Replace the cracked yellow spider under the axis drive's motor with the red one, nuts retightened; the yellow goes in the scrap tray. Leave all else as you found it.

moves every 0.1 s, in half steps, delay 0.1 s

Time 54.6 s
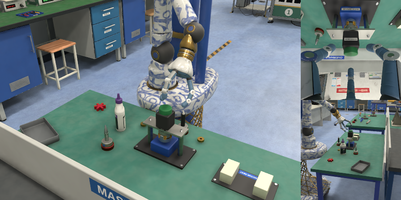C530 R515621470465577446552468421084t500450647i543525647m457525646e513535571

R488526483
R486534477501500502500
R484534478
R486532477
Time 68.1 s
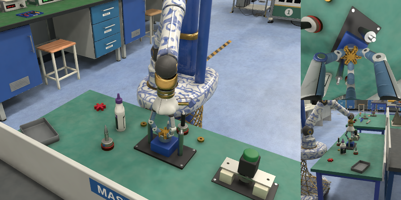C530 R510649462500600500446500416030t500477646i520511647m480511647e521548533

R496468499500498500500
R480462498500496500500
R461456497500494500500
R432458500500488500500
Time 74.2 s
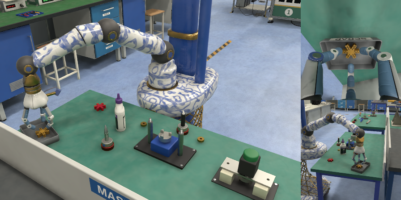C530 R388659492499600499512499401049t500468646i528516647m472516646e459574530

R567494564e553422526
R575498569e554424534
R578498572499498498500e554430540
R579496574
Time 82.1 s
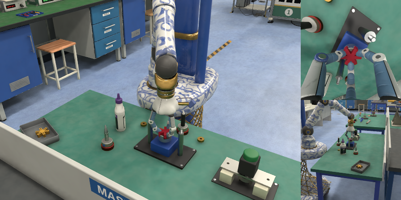C530 R510651462500600500446500416027t500479646i518511646m481511646e510548532

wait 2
Rt500508497i489494496m510494496
R500502500t500503499i496498499m503498499
Rt500499500i501500500m499500500
Rt500499500i501500500m499501500
Rt500498500i502501500m499501500
Rt500498500i502501500m498501500
Rt500493500i506503500m495503500
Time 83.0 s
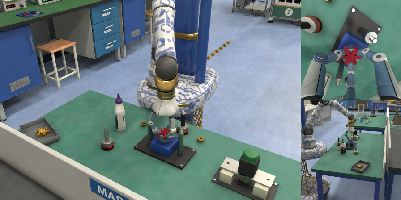C530 R510652462500600500446500416031t500477646i520512646m480512646e510548532

R500500500t500486500i512507500m488507500
R500486500t500481500i519511500m481511500
R500470500t500482500i517510500m482511500
R503456497498498501500t500486500i513508500m487508500
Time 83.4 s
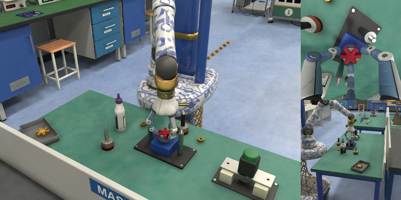C530 R510649462500600500446500416068t500458646i536521646m464521646e510547533

R509452490496494501500i507504500
R525452481493486505500
R540460469488480508500t500499500
R552466461485474512500
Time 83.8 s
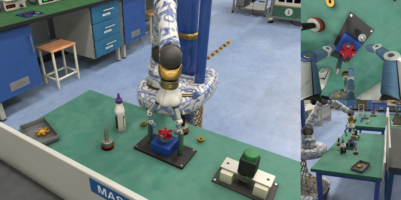C530 R515639458497600495453494412083t500450646i543525646m457525646e513545536

R560476460484470514500
R567482460484468516500
R570486463484470516500
R573492466484470516500
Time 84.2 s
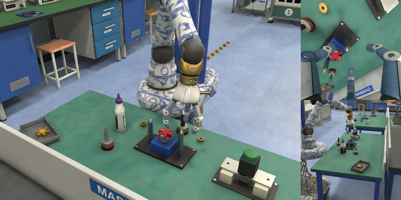C530 R528635450488598483475480405084t500450646i543525646m457525646e519546535

R576496469485470518500
R579498473486468520500
R581498476488470519500
R579500479488470519500
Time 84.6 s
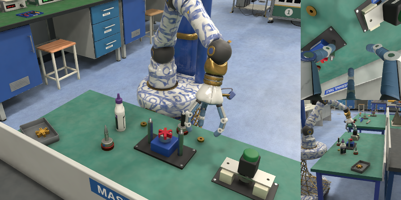C530 R544634443480593470499470405084t500450646i543525646m457525646e527549533

R581500478488470521500
R583502478489470523500
R583502478490472525500
R581502478490474525500
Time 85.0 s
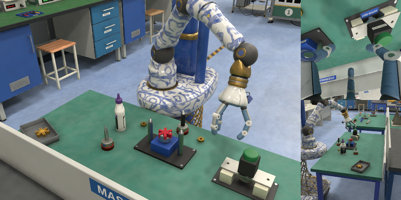C530 R561634438473587459524465410084t500450646i543525646m457525646e537554530

R579502479491474524500
R572504477491476524500
R564504478493478522500
R550506480493482517500
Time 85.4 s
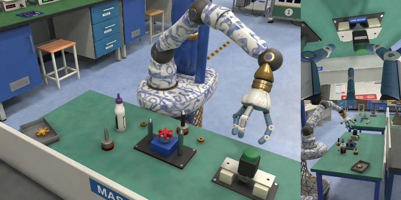C530 R576635433466579449545466417084t500450646i543525646m457525646e549563526

R532508483496488512500
R514512485
R499516485499496503500
R495512491
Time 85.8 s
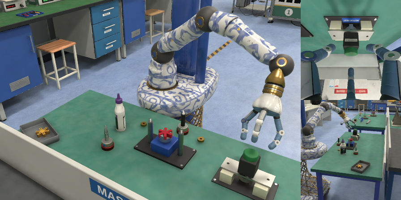C530 R580637430465576446552468421084t500450646i543525646m457525646e553568524

hold
hold
hold
R492510490500502500500
R486520479500504500500
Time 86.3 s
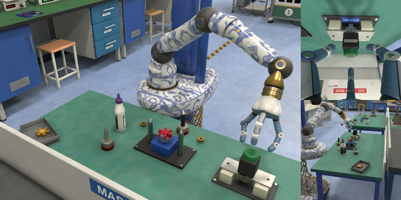C530 R580638429465576445552468421084t500450646i543525646m457525646e553568523

R482530472500506500500
R480532473
R483530476
R487526481
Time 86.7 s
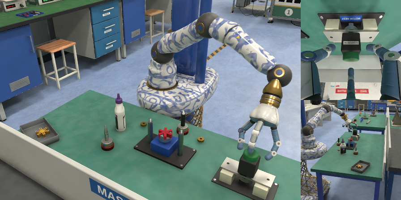C530 R576644424463576447550468419084t500450646i543525646m457525646e553574519

R492514490
hold
R498498501499500498500
hold
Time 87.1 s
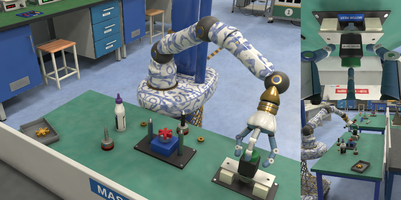C530 R575646422463576447550468420084t500450646i543525646m457525646e553574518

R500500500
Rt500503500i498498500m502498500
Rt500508500i493496500m507495500
Rt500512500i490494500m510494500
Rt500512500i490494500m510494500
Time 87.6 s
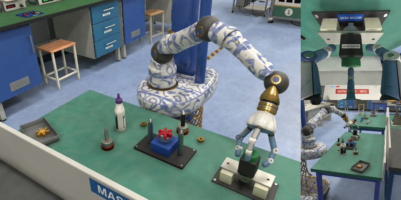C530 R575647422464576446550467420075t500455646i539523646m461523646e553574518

Rt500512500i490494500m510494500
Rt500504499i495497499m505497499
Rt500516495i480488493m519489494
Rt500528488i465480481m533481483
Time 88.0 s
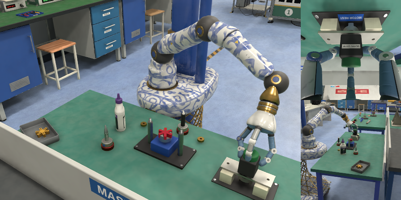C530 R575647422464576447550467420057t500464647i532519647m469518646e553574518

R500496500t500534484i459476474m539478476
R501486502m537479477
R501474502m535480478
R498458501i460476475m534481479
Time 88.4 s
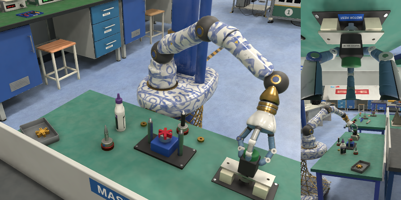C530 R575646422464577447550468420051t500466646i531518646m474515645e552574519

R491444505m533481480
R472428518
R450420532
R429426546499500498500
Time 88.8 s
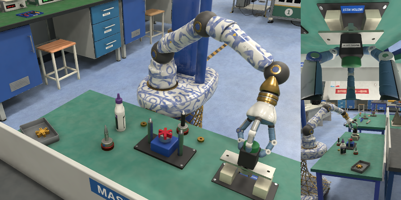C530 R571635424464576446550467420051t500466646i531518646m474515645e547565523

R416438552
R409448555502500499500
R407452555i460475475
R405458556502498499500
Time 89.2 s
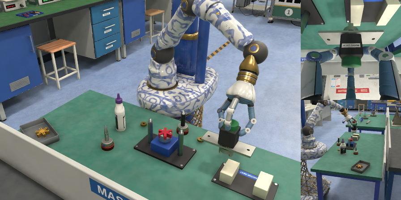C530 R554623434465577446550467420051t500466646i531518646m474515645e535549536

R404460559
R404468559
R405474561503500501500
R404484565
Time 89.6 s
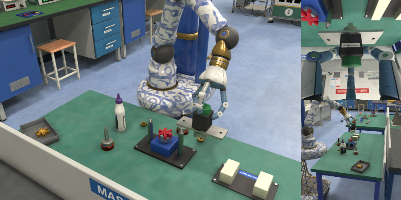C530 R534617446466577446551467421051t500466646i532517646m474515645e523539552

R407492566504500501500
R415506561
R425516553
R451526536
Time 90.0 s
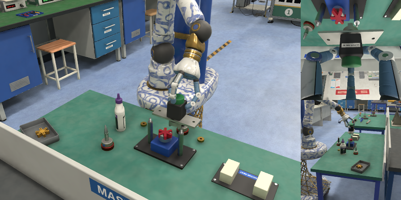C530 R515617459466578447552468420051t500466646i532517646m474515645e516536565

R479526518502500499500
R494516506i460475474m531480480
hold
hold
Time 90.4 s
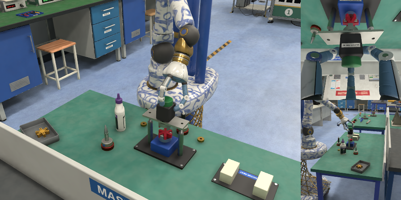C530 R510622463467578448552469420051t500465646i532517646m474515644e515536566

hold
R500506500501502497500
R500518500501504496500m530481481
R498522501501504497500
R499518503501504497500
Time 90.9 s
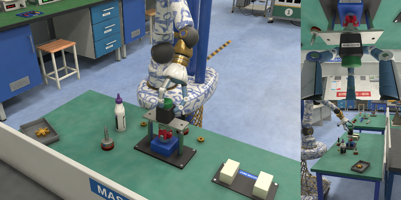C530 R510625462467579449550468419051t500465646i532517646m474515644e516536563

R501514502
R501514502
R501512502t501533484i459475473m530481482
R501510502
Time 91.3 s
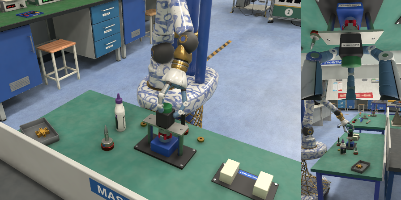C530 R510630462467580450548468418051t500465646i532517646m474515644e516536561

hold
Rt501534484m529481483
R501498502
hold
R501502502t501526489i467479482m523485489
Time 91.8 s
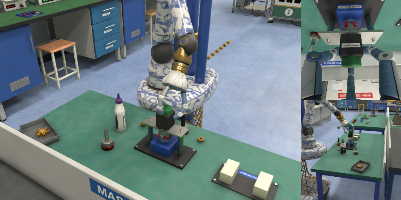C530 R510631462467580450548468418051t500466646i532517646m474515644e516537561

Rt500509497i488492496m508495497
R499504503t500499500i501500500m501500500
Rt500499500m500501500
R500502500t500498500i501500500m499500500
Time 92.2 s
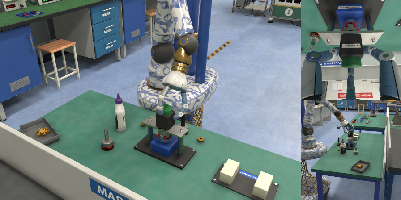C530 R510631463467580449548468418054t500465646i533519646m472516645e516536561

Rt500498500i502499500m499500499
Rt500494500i505501500m494503500
Rt500487501i511505501m486508501
Rt500487501i511506500m486509501
Rt500492501i506504500m491506501
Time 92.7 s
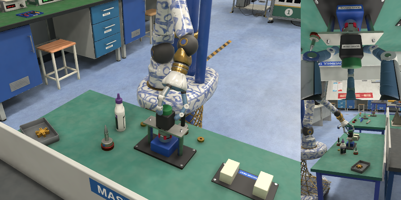C530 R510631463467580450548468418073t500455646i540522647m463521646e517537560

Rt500498500i501502500
Rm499500500
hold
hold
R503486508t500506500i495497500m505497500
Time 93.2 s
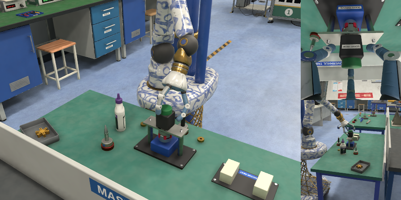C530 R510631463467580450548468418084t500450646i543525647m457525646e517537560

R510472516t500511500i491494500m510494500
R514460523t500512500i490494500m510494500
R515458524t500512500i490494500m510494500
R506468523503498501500t500512500i489494500m510494500
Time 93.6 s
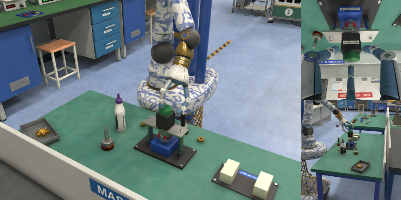C530 R513624467467580449548468418060t500463647i534519647m467519646e515535567

R498482524506496500500t500503499i496497499m504498499
R485498531512492498500t500514495i482489493m518490493
R474510541518490498500t500503500i497498500m503499500
R465522550522486497500i498500501m501499501
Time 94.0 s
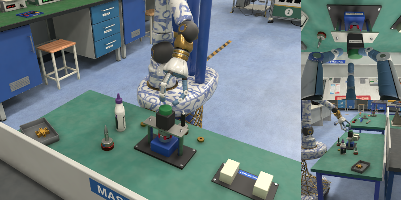C530 R510623474470584454552474419031t500475644i520511644m480512643e513535573

R460530554528482497500t500506499i491495498m508495498
R458538555530478494500t500499501i502501501m498501502
R461544552530478494500
R464550548529478492500
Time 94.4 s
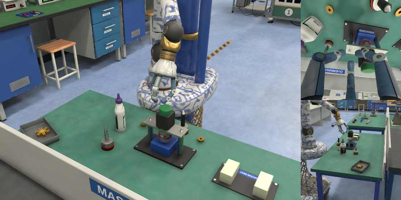C530 R502631485480592468563488424034t500474646i521512646m479512646e511535576

R465552546529478492500i503502501
R464554544528476490500
R466558543528476490500
R466560543526476489500
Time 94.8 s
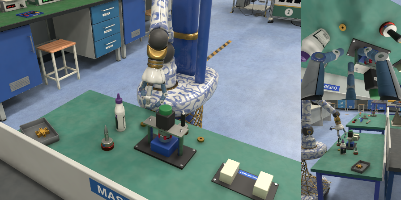C530 R495643495490598485575497434039t500472647i524514646m476514647e511535570

R468562541524478490500
R472564535520482491500
R481562524514486493500
R490554514
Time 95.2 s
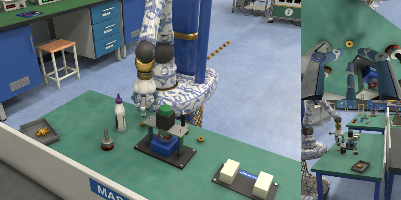C530 R490657503498600498583500444039t500472647i524514646m476514647e510537558

R498540505504496499500
R501522502
hold
R500500500
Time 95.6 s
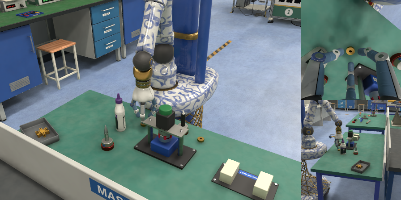C530 R490662503499600500584501445039t500472647i524514646m476514647e510538553

hold
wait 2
R498510501
R497522499
R497528499e505510473
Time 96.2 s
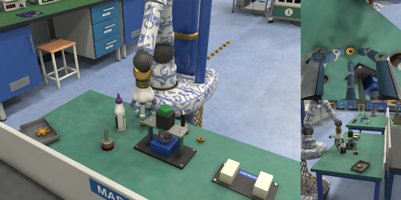C530 R490664503499600500584501445039t500472647i524514646m476514647e510539551

R497526499e506510475
R500524500
R500520500
hold
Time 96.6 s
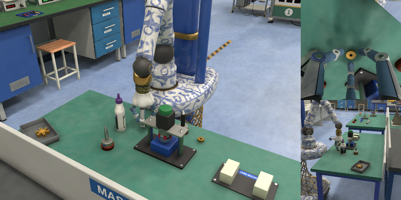C530 R489669503499600500584501446039t500472647i524514646m476514647e511541546

R500502500
hold
R500500500
Rt500503500i498499500m503498500
Rt500505500i496498500m505497500
Rt500505500
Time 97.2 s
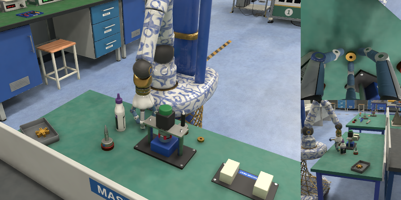C530 R489670503499600500584501445037t500474647i523513646m477513647e511541545

Rt500505500i496498500m505497500
Rt500505500i496498500m505497500
Rt500505500i496498500m505497500
Rt500505500i496498500m505497499
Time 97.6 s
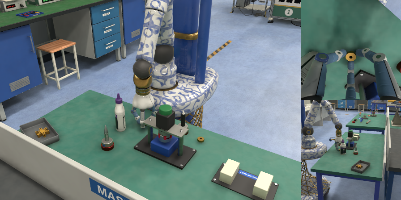C530 R489670503499600500584501445025t500480647i519511647m483510647e511541545

Rt500502499i498499499m503498498
Rt500504497i494496497m507496496
Rt500508496i490494495m511493494
R500498500t500509496i489494494m512493494
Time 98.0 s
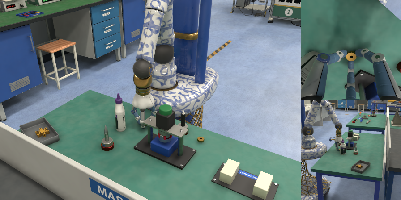C530 R489670503499600500584501445023t500481646i518510647m484510647e511541545

R500486500
R501470497t500506498i493496497m507495497
R503452484
R507438466
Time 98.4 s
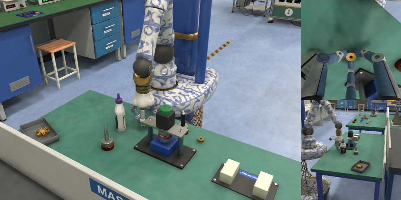C530 R490666503499600500584501446022t500481646i517510646m484509647e511540550

R509426446501500502500
R509418433t500507497i491496496m509494496
R507412430t500508496i490495495m510494495
R507410430t500509496i489494495m511493494
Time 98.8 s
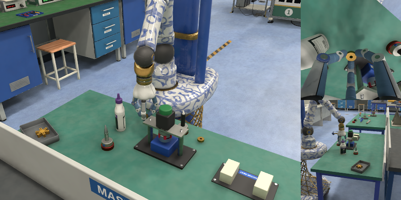C530 R491650491498600500584502445022t500481646i517510646m484509647e512539553

R513414432
R520422430499500498500
R525442436
R523464450
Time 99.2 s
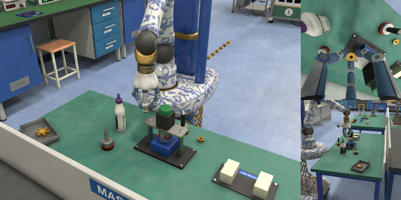C530 R494633477498600500584501445021t500482646i517510646m485509647e513540549

R515492469
R506510485
R501514496
hold
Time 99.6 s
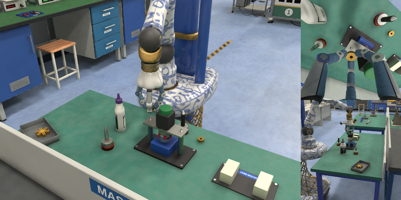C530 R497631472499600500584501445021t500482646i517510646m485509647e514541546

hold
hold
R500512500
R500526500499500498500
